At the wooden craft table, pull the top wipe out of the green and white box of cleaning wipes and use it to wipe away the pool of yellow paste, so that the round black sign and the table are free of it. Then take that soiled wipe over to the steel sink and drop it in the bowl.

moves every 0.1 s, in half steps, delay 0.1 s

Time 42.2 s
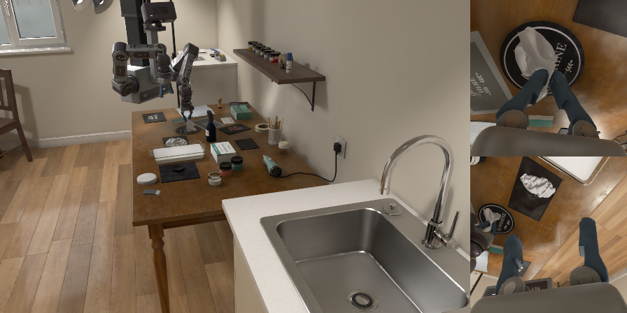C525 R402648775500600500446500416072e345589783 L422705837500600500402500478002e430604876

L557414567
L547432564
L532456546
hold
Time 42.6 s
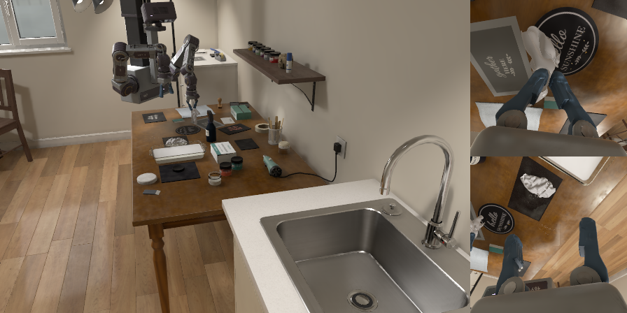C525 R402648775500600500447500416072e345589783 L431691846500600499402500478002e430594892

hold
hold
hold
hold
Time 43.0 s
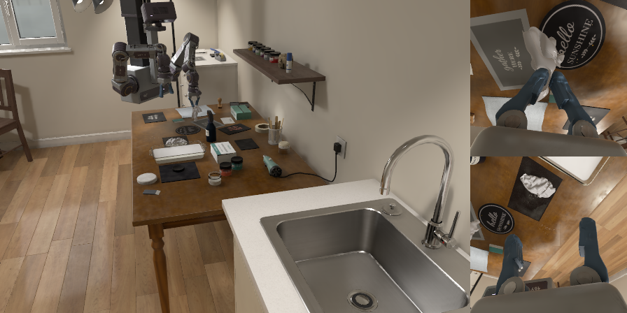C525 R402647775500600500446500416072e345589783 L433688850500600500402500478002e429592896

hold
hold
hold
hold
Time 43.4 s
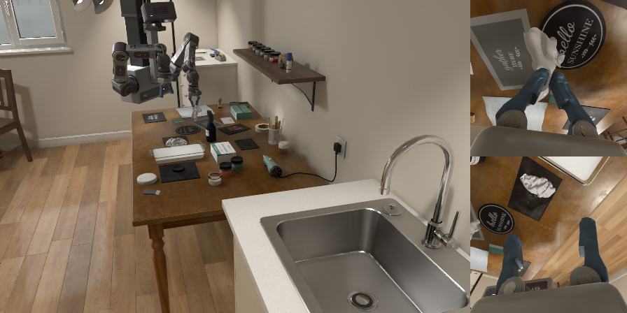C525 R402648775500600500446500416072e345589783 L433688850500600500402500478002e429592896

hold
hold
hold
hold
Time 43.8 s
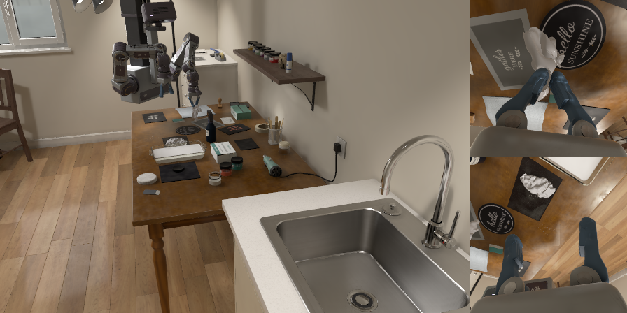C525 R402648775500600500446500416072e345589783 L433688850500600500402500478002e429592896

hold
hold
hold
hold
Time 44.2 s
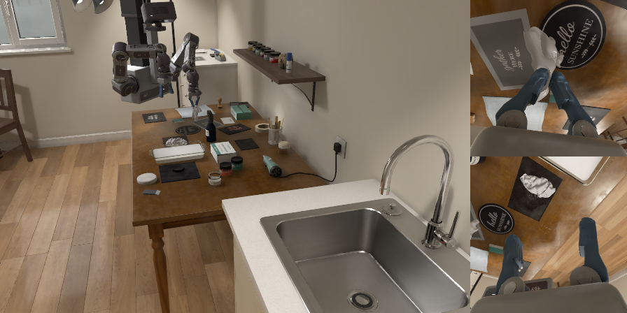C525 R402648775500600500446500416072e345589783 L433688850500600500402500478002e429592896

hold
hold
L480508492
L456518482e500510472
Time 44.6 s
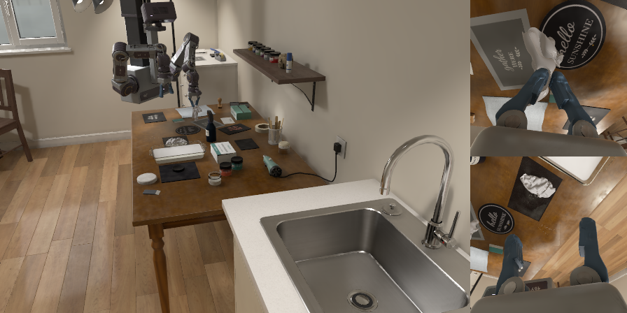C525 R402648775500600500446500416072e345589783 L433688850500600500402500478002e429592896

L426530471
L406542463
L398556461
L398572463
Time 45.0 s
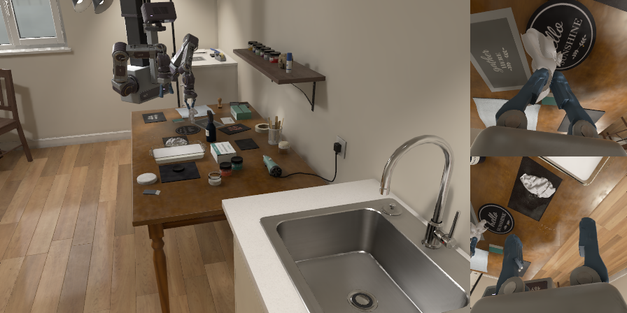C525 R402648775500600500446500416072e346589783 L424691846501600500402501478002e428594890

L410590469
L424606477
L438618483
L450620490e501596412
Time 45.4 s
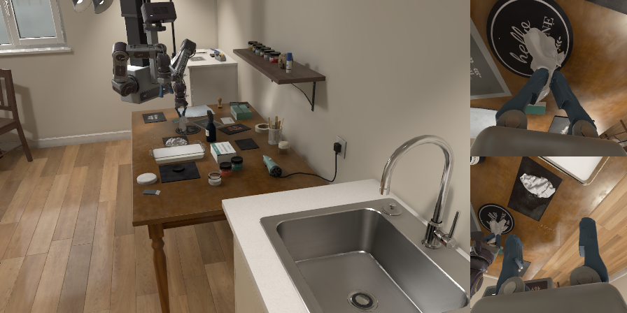C525 R402647775500600500446500416072e346589783 L411703841501600500402501478002e426601875

L464602494e513596436
L478578498e524584460
L490548502e526562482
L496528504e522540494
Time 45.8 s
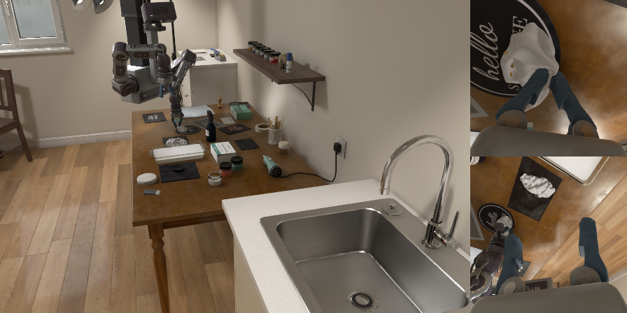C525 R402648775500600500447500416072e346589783 L404720839500600500402500478002e427615864

L496514504e514524498
L496508502
L494504498
L496502494
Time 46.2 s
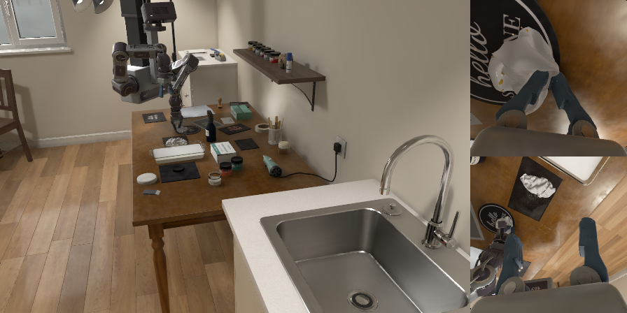C525 R402648775500600500446500416072e345589783 L403723840500600500402500478002e429620863

L500502492
L502500492
L506500496
L508500500
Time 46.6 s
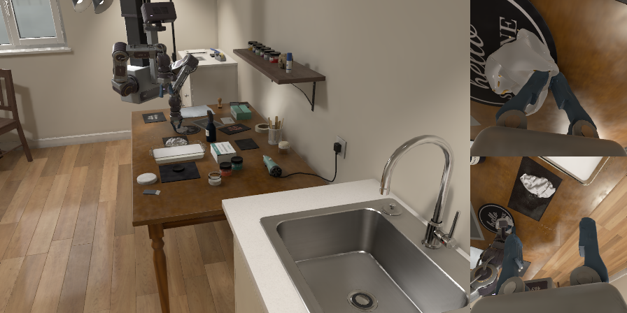C525 R402648775500600500446500416072e345589783 L403724839500600500402500478002e429620862

L508500504
L506500506
L502500508
L498500508
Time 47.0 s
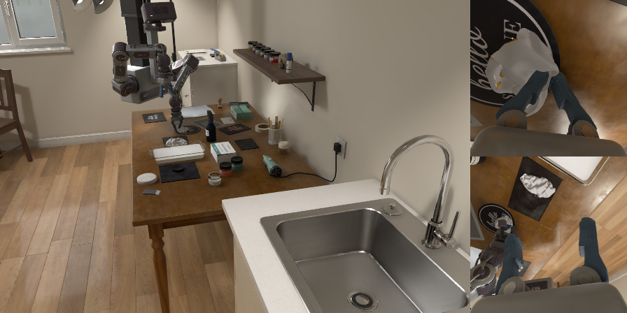C525 R402648775500600500446500416072e345589783 L404724839500600500402500478002e430620863

L494500506
L492500502
L490500496
L494500492
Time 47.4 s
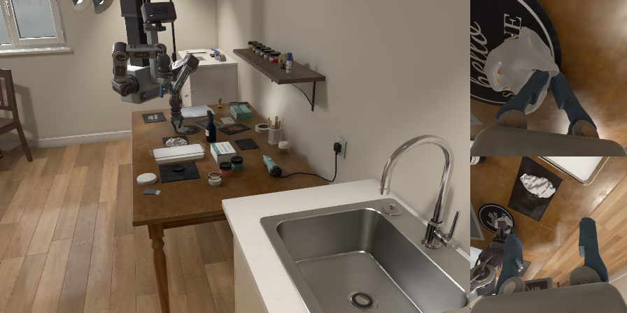C525 R402648775500600500446500416072e345589783 L403723840500600500402500478002e430620863

L498500490
L502500492
L506500494
L510500498
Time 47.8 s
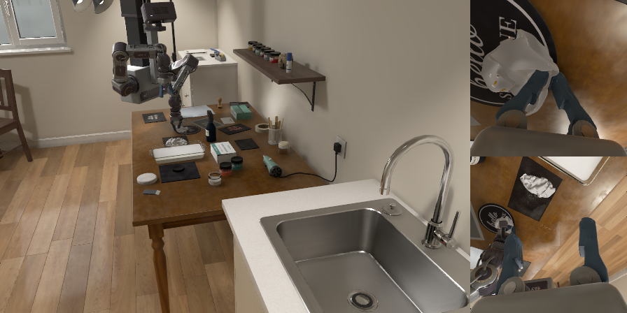C525 R402648775500600500446500416072e346589783 L403723839500600500402500478002e429620862

L510500504
L508500508
L502500510
L498500510
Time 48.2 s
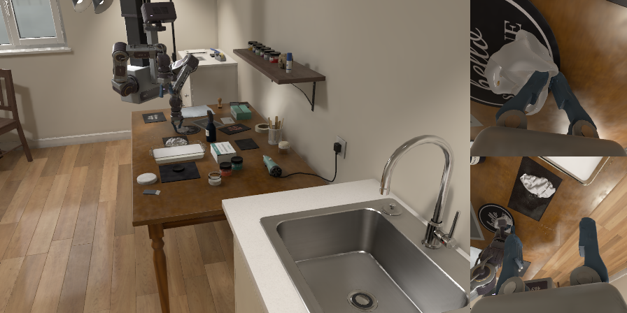C525 R402647775500600500446500416072e345589783 L404724839500600500402500478002e430620863

L496500508
hold
hold
hold
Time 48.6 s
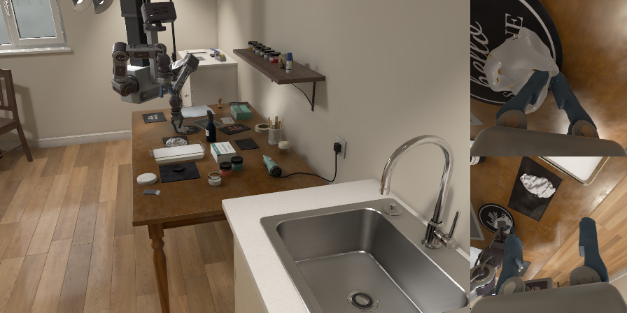C525 R402648775500600500446500416072e345589783 L404724841500600500402500478002e430620863

hold
hold
hold
hold
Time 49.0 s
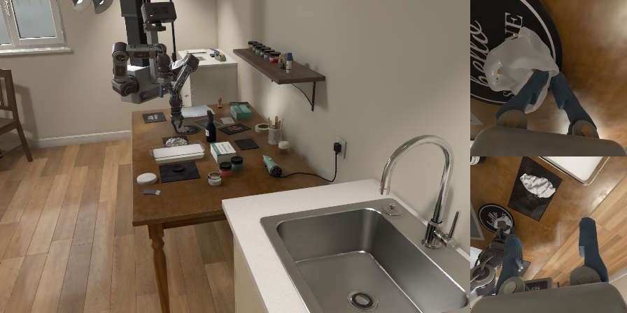C525 R402648775500600500446500416072e345589783 L404724841500600500402500478002e430620863

L500472500
L500442500
L502402500
L502374500
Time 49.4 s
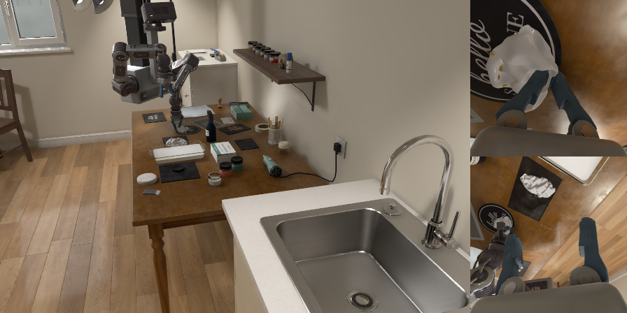C525 R402648775500600500446500416072e345589783 L404721840500600499402500478002e430617864

L508356504
L518350508502502500500
L538354518502506500500
L560364525502512500500e507432620
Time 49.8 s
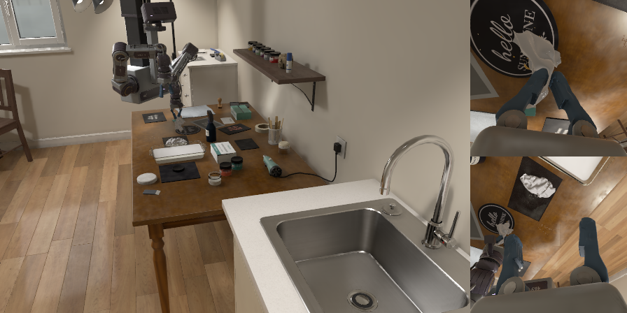C525 R402648775500600500446500416072e345589783 L405701841500600499402500478002e429603875

L584380535502520502500
L602396543502524500500
L616408547502528500500
L622416551502528500500
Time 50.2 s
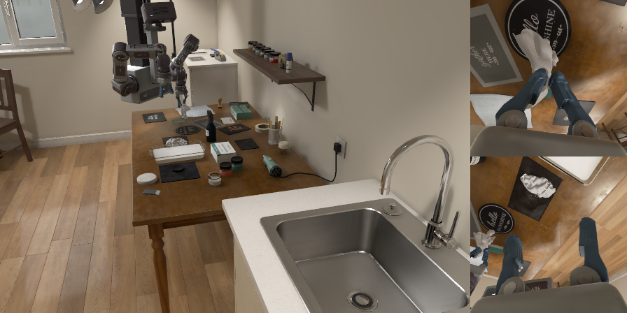C525 R402647775500600500447500416072e345589783 L416682845500600499401500486002e430594894

L626420551502528500500
L629422553502528500500
L629424555502528500500
L631424555502526500500
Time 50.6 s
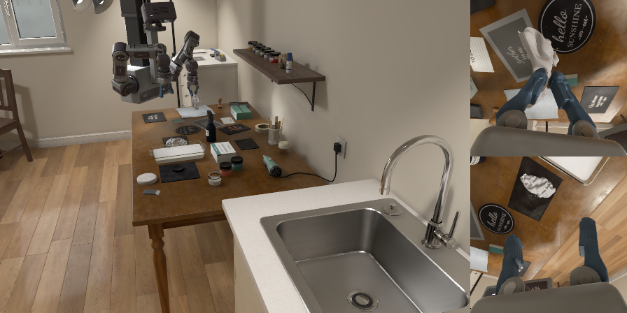C525 R402648775500600500446500416072e345589783 L434669853499600500400499500002e429591908

L631424555500526498500
L629424553500526498500
L614432547500524498500
L596442539502522498500
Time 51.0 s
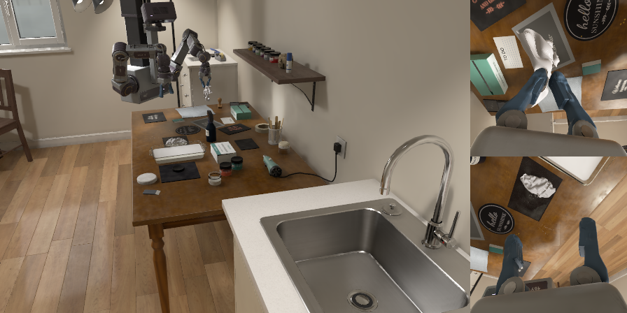C525 R402648775500600500446500416072e345589783 L453658861499600500401499514002e426588912

L566460527
hold
hold
hold
